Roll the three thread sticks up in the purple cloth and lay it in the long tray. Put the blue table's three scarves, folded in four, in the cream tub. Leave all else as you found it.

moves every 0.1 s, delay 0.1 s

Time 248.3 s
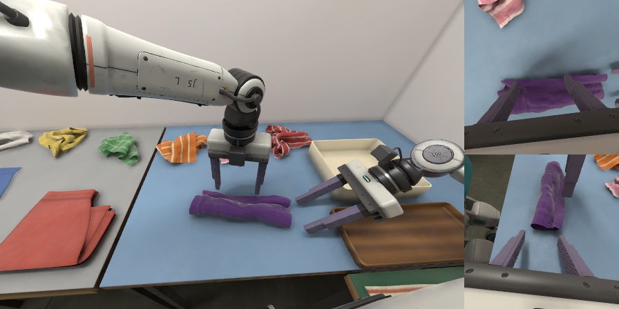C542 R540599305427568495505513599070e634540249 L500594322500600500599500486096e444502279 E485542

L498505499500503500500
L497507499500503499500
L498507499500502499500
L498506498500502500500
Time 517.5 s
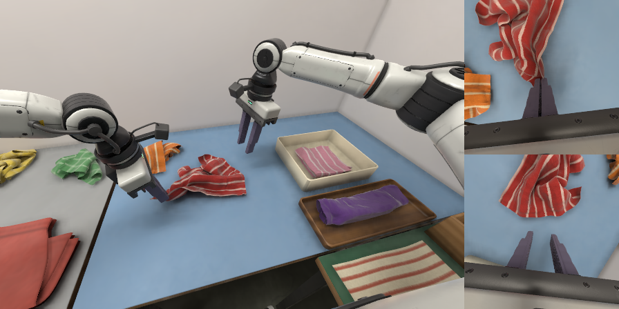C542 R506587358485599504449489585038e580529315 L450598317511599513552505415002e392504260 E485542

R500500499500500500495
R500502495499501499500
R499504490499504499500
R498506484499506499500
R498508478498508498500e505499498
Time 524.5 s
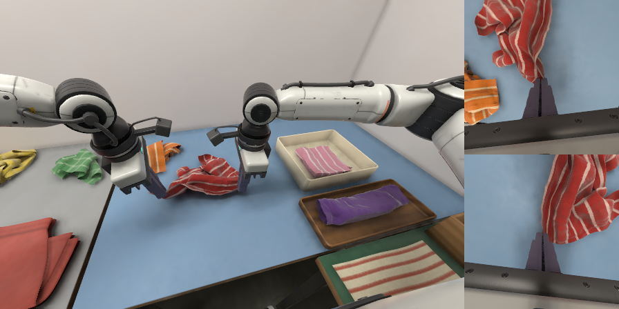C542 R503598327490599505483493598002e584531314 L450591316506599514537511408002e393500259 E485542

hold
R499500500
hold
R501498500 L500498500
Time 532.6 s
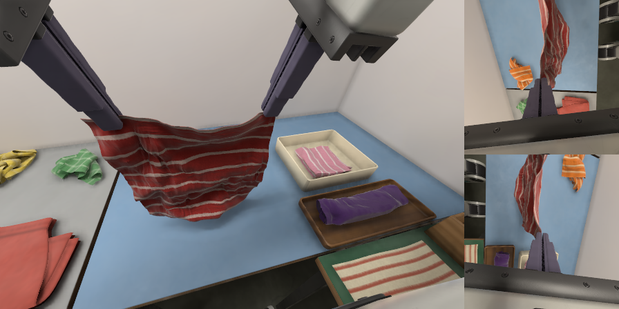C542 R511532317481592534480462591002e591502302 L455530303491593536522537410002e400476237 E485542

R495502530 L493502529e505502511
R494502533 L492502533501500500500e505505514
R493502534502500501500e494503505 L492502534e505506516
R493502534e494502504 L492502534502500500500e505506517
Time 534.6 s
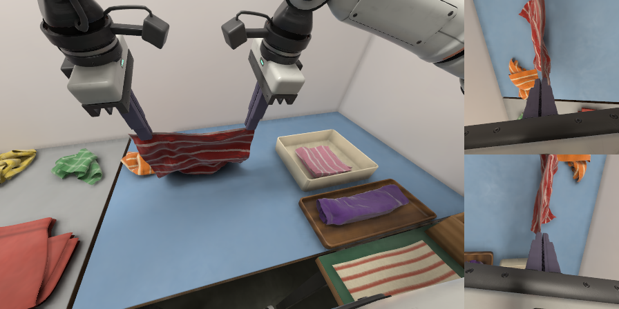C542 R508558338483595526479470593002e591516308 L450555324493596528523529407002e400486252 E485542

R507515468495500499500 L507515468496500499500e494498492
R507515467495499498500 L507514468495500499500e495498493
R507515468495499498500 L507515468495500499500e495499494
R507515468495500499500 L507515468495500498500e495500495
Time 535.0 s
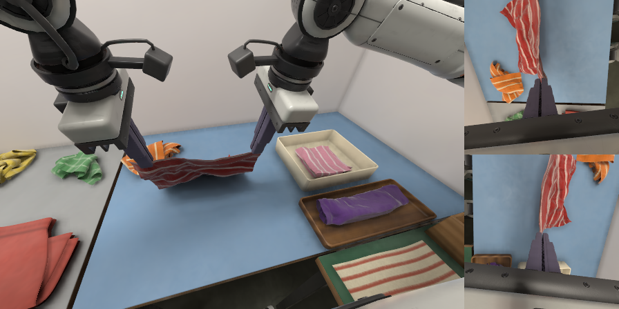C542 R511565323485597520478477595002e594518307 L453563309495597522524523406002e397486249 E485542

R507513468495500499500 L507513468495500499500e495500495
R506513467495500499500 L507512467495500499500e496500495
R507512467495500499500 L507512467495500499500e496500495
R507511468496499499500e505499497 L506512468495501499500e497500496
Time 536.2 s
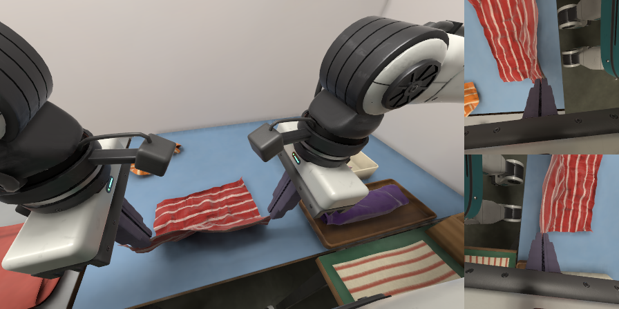C542 R518576294488599507477491597002e598520305 L460574280498600509524509403002e395485245 E485542

hold
hold
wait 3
R500500501 L500500501
R499501504499500500500 L499501504499500500500
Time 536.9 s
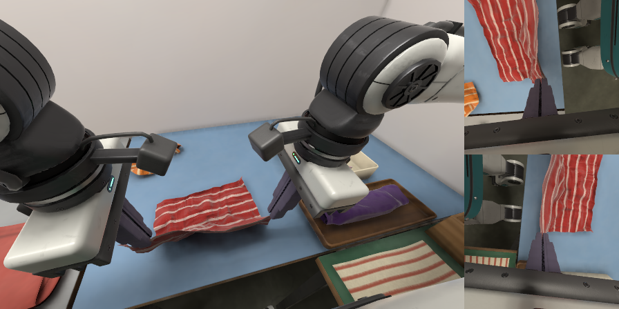C542 R518576294488599507477491597002e598520305 L460574280498600509524509403002e395485245 E485542

R498502508497500499500 L498502507498500500500
R497502513496499499500 L497504511496500499500
R495503517496499499500 L497505514495500499500
R494503521495500499500 L496506518495500499500
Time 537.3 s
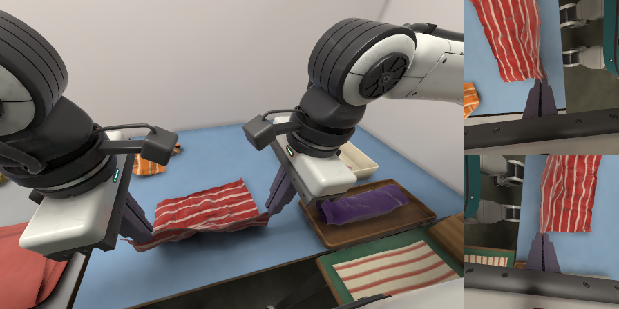C542 R517577297489599503477495597002e598521306 L459574283499600505524505403002e395487248 E485542

R494504523494500499500 L495506521494500499500
R493504524493499499500 L494505522493500498500
R494505524492499498500e487502508 L494505521492501498500
R494506524492500498500 L494507521492500498500
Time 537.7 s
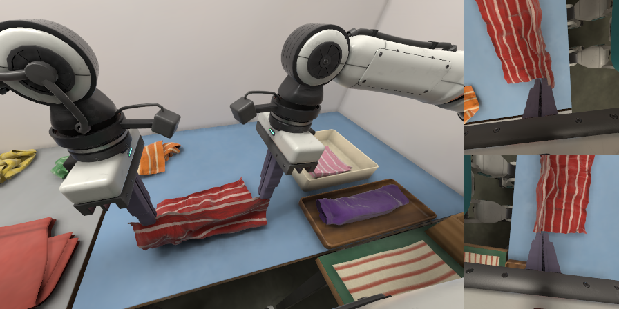C542 R513579309491599491476507597002e592524309 L456577293502600494524493403002e395494256 E485542

R494507523493500498500 L494508521492500498500
R494510522493500498500 L495511521492500498500
R494512521493500498500 L495513520493500498500
R495514520493499499500 L495515519493500499500
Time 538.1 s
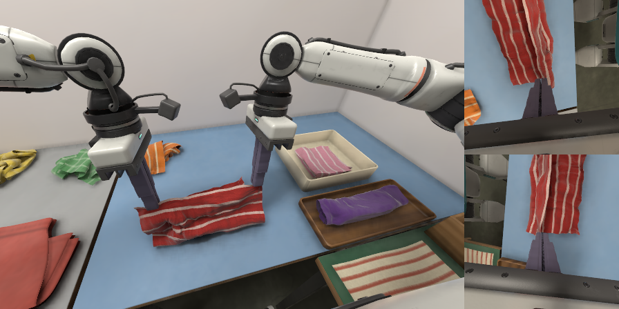C542 R511582318494598480476518595002e587527313 L454581301504598482523481405002e397500263 E485542

R495515518493499499500 L495517517493500499500e512516517
R495517517493500498500 L496519516493500498500e512517516
R496519515493500498500 L497520514493500498500
R496521512494500498500 L497522512494500499500
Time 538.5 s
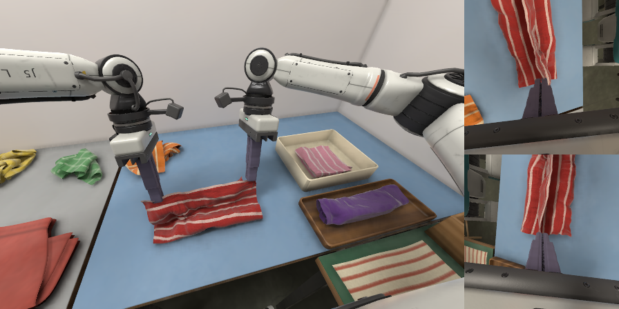C542 R508590327497594467476532592002e576532317 L452589310508595469522468408002e404510273 E485542

R497522511495500499500 L497523510494500499500
R497521509495500499500e486508503 L497522508495500499500
R498519506496500499500 L498520506496500499500
R498514503498500499500 L499515504
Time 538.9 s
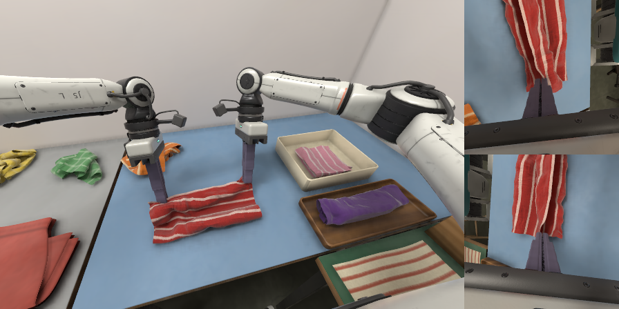C542 R507599331499591458476540588002e570537318 L450599314509591461522460411002e408519278 E485542

R499510502499500500500 L499510502499500500500
R500505501499500500500
L500501501
hold
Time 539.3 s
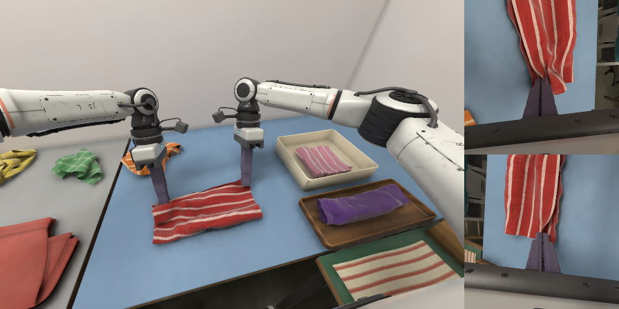C542 R507603332500590456476542587002e568538319 L450603315510591459522458412002e409521279 E485542

L500500500
hold
R500500500499499500500 L499500501498500500500
R500500501498499500500 L499500503497499500500
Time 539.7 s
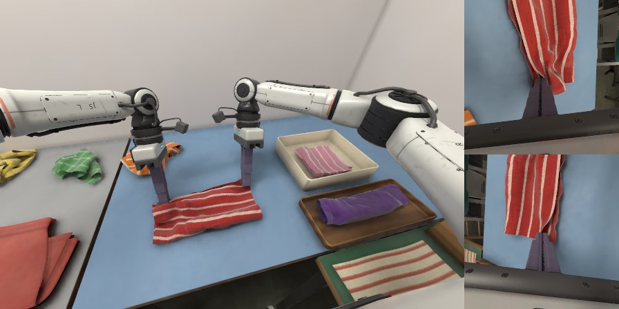C542 R507603332500590456476543587002e568538319 L450603315510590458522457412002e409522279 E485542

R499501501497498500500 L499500504496499501500
R499501501497498500500 L499500505495499501500
R499501501497498500500 L499500506494498501500
R500501501497498500500 L499500506494498501500
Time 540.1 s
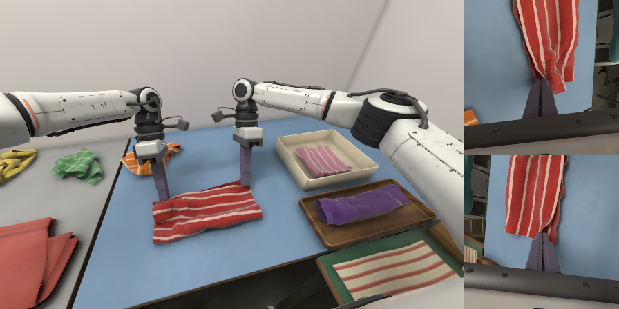C542 R507603333501588452474547584002e565539319 L449603317510587452524451416002e415526282 E485542

R500501501497498500500 L499500505495499501500
R500501500498498500500 L500500503497499501500
hold
hold
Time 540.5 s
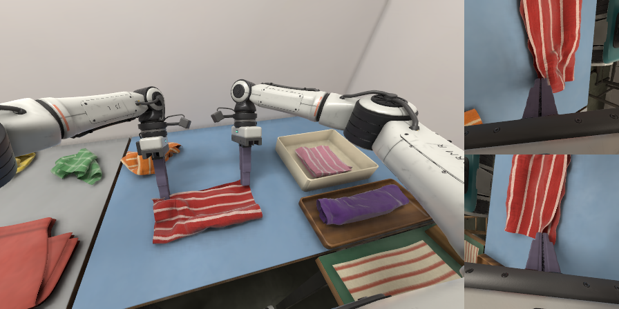C542 R506603333503586449472549582002e563540319 L449603319510585448526447419002e420529284 E485542

hold
hold
hold
R500496498 L500497497501500500500
R501492496502501501500 L501493494503500500500
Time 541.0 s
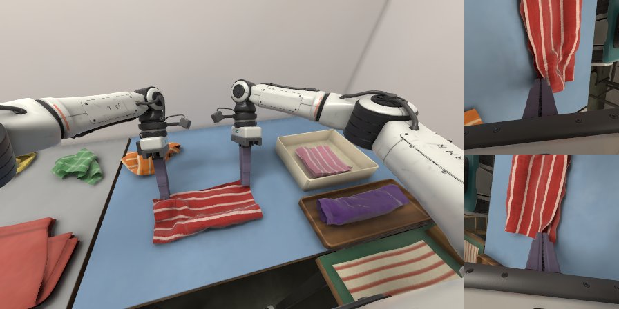C542 R506603333503586450472549582002e563540319 L449603319510585448526447419002e420529284 E485542

R502487493504501501500 L503489490505500500500
R503484491505501501500 L504486487506500500500
R503480489505501501500 L504482484507500500500
R504478487506501502500 L505480482508500500500e478469481
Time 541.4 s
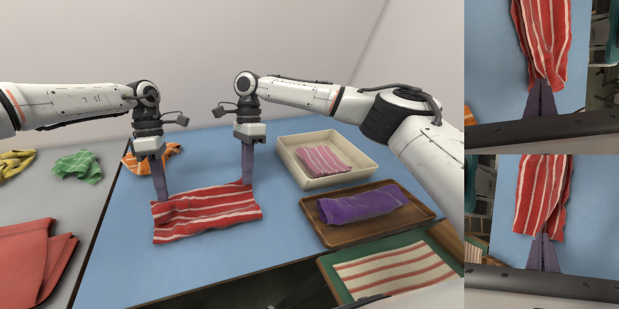C542 R507597329501590456472543586002e569537318 L450597314509589455526455415002e412521280 E485542

R504478486507501502500 L506481480509501500500
R505479485507501502500e522486493 L506482479509501501500
R505482483508501502500e522485492 L506485479509500501500
R506485481509501502500 L507488478509500502500
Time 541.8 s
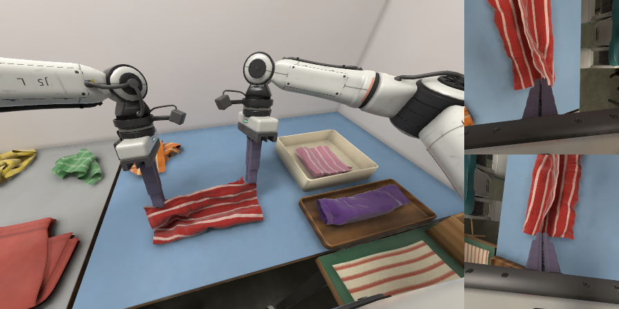C542 R509588323497594467472531591002e579532316 L453589305507595469526468409002e403508271 E485542

R506486480509500502500 L507489477509500502500
R506487479509500502500 L507489476510500502500
R506488479509501502500 L507491476510500502500
R506490479509501502500 L508494475509500502500
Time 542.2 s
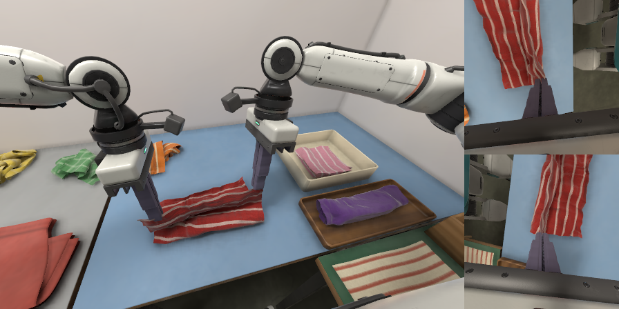C542 R512582314493598482472516595002e588527312 L456585295504599484527484405002e397499262 E485542

R506494478508500502500 L508498475508500502500
R506497478507500502500 L507501475507500502500
R506498480506500501500 L507503477506500502500
R505499482505500501500 L506504480505500501500e505488491
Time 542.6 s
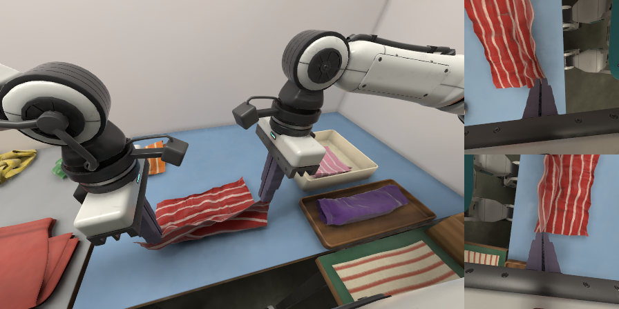C542 R515579303490599496473501596002e596524307 L460584282500600498527498404002e396491254 E485542

R504500486504500501500 L505503484504500501500
R503499491503500501500 L503502489503500501500
R501500496 L501501495
R500500499
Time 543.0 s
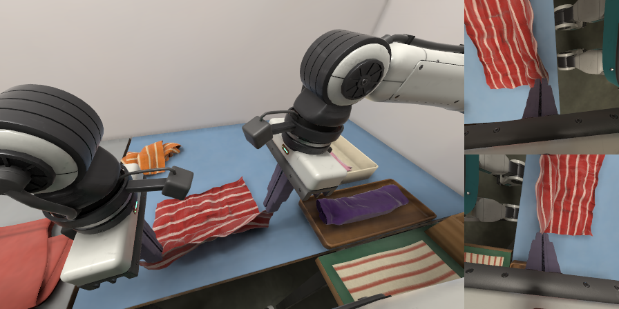C542 R516579299488599501473496596002e598523306 L462585277499600503527503404002e398487252 E485542

hold
hold
hold
L500500501
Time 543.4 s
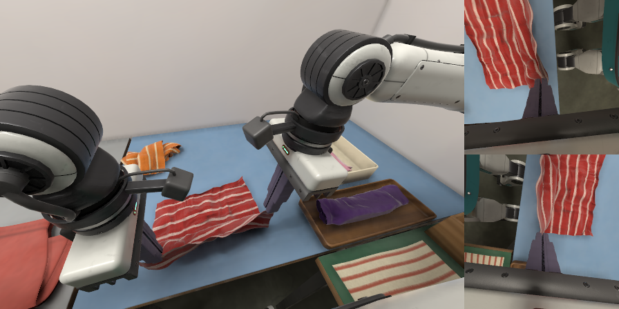C542 R517579299489599500473497596002e598523306 L462585277499600503527503404002e398487252 E485542

R499500503499500500500 L499499504499500500500
R498500507498500499500e497496501 L498497508498500499500
R497500512497500499500e495497502 L497496513497500499500
R496499515496500499500 L495495518495500499500
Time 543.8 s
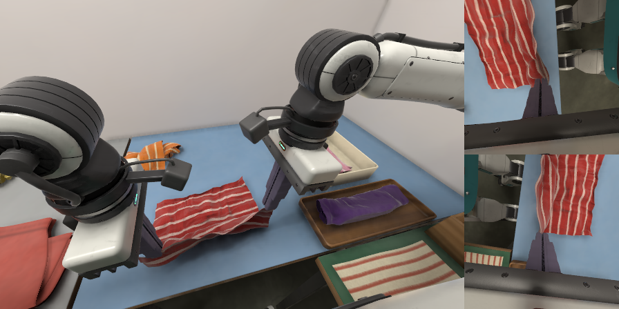C542 R516579302490599497473500596002e597523306 L461584281500600500527500404002e397489253 E485542

R495501520494500498500 L494496523493500499500
R493503524492500498500 L493498525492500498500
R493504525492500498500 L492501525492500498500
R493505524492499498500 L492503525492500498500
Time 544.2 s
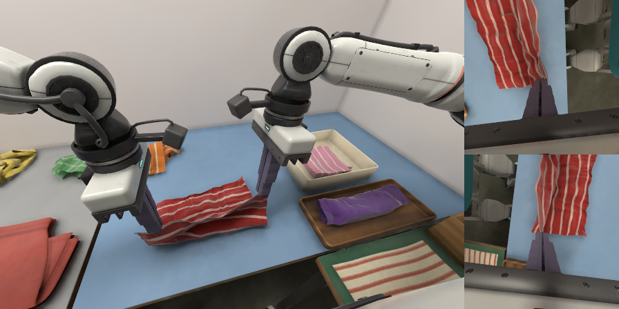C542 R513579310492599487473511596002e593524309 L458583290503599489527489404002e396494257 E485542

R493509523491499498500 L493506524491500498500
R493513523491500498500 L493509523491500498500
R494515522491500498500 L493511523491500498500
R494516520491499498500 L493512522491500498500e513519520
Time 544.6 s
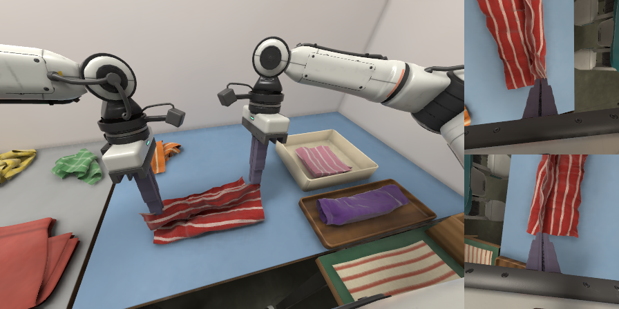C542 R510584320496596472473526593002e584528314 L455586301506597475526474407002e398502265 E485542

R495518518492499497500 L493515521491500498500e515520520
R496519516492500497500 L494517519491500498500e516523520
R496521514492500498500 L494519518492500498500e517524519
R497523512492500498500 L495520517492500498500
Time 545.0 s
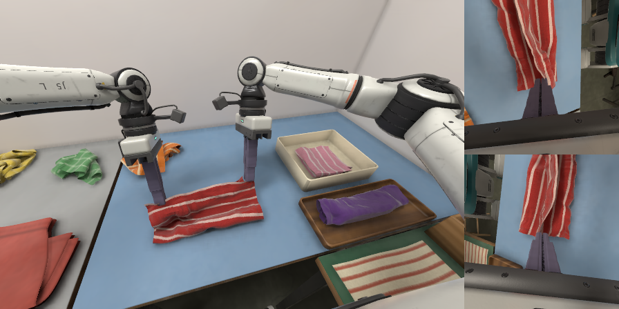C542 R508593329500590457473541587002e571535318 L452594311510591459525458413002e407515276 E485542

R497522509493500498500 L496520514493500499500
R498519507495500499500 L497518512495500499500
R498515505497500499500 L498513508497500499500
R499511503498499499500 L498509505498500500500
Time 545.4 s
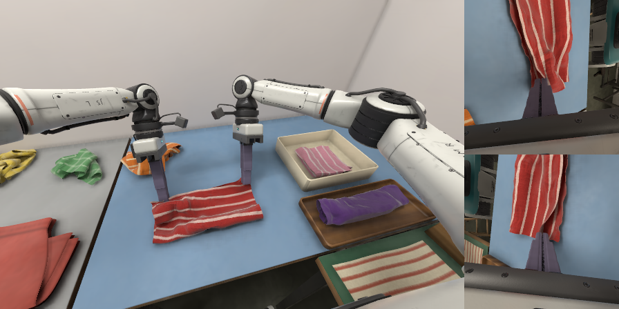C542 R507602332502586449474550583002e563540319 L450601316512586451524450417002e413525282 E485542

R499505501499499500500 L498505502499500500500
L500502501
R500500500
hold
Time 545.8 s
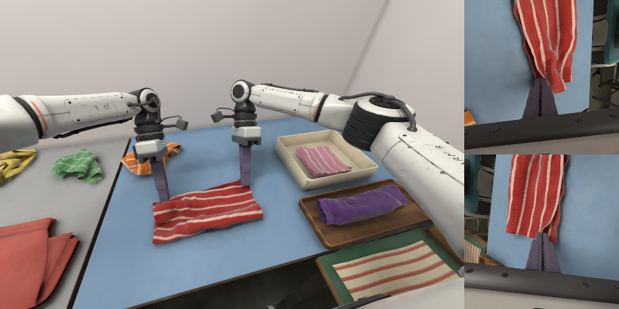C542 R506603332503586448473550582002e562541319 L450603317512586450524449417002e415526282 E485542

R500500500499500500524 L500500500499500500524
hold
L500500500500500500500
hold
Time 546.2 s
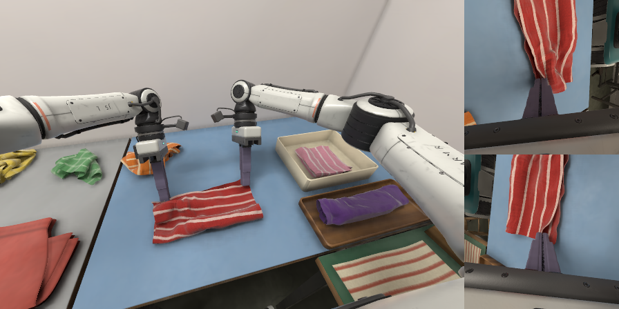C542 R507603332503585448473551582016e562541319 L450603317512586450523448418002e415527282 E485542

hold
hold
hold
hold
